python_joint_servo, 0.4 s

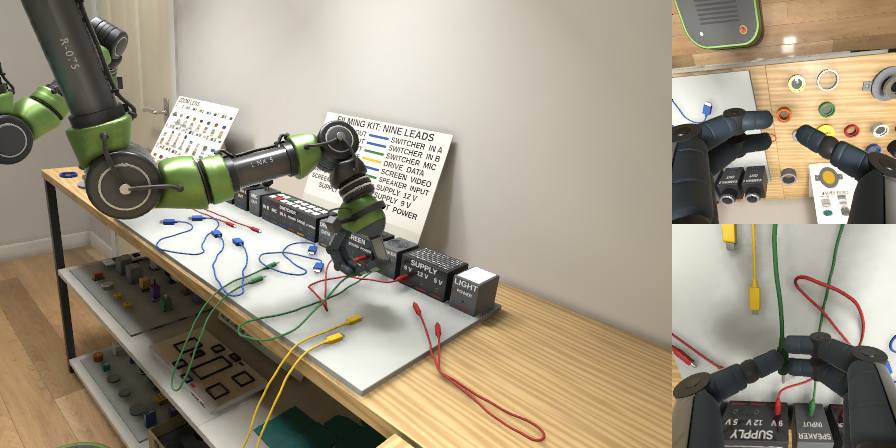R joints 20 9 95 -35 -84 -121, 503 -440 78, 0 0 -100, -15 99 0, 0, tips 0 -9 126, 12 8 131, -12 8 130. L joints 16 -3 138 -38 -109 -137, 371 369 230, 0 0 -100, 18 98 0, 20, tips 0 19 130, 12 -18 131, -12 -18 131. Torso joints 727. Base. Camera -92 -966 447, 67 66 -33, 72 -69 7
right.servo_j([0.347, 0.155, 1.664, -0.606, -1.461, -2.111])
right.gripper.move(0.000)
right.move_thumb(0.000, -0.009, 0.126)
right.move_index(0.012, 0.008, 0.131)
right.move_middle(-0.012, 0.008, 0.130)
left.servo_j([0.279, -0.058, 2.400, -0.658, -1.909, -2.393])
left.gripper.move(0.020)
left.move_thumb(0.000, 0.019, 0.130)
left.move_index(0.012, -0.018, 0.131)
left.move_middle(-0.012, -0.018, 0.131)
torso.move(0.727)
base.move(0.000, 0.000, 0.000)

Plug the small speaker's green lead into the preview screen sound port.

right.servo_j([0.162, 0.179, 1.734, -0.698, -1.726, -1.917])
right.move_thumb(0.000, 0.003, 0.118)
right.move_index(0.012, -0.004, 0.123)
right.move_middle(-0.012, -0.004, 0.123)
left.gripper.move(0.021)
left.move_thumb(0.000, 0.020, 0.129)
left.move_index(0.012, -0.018, 0.130)
left.move_middle(-0.012, -0.018, 0.130)
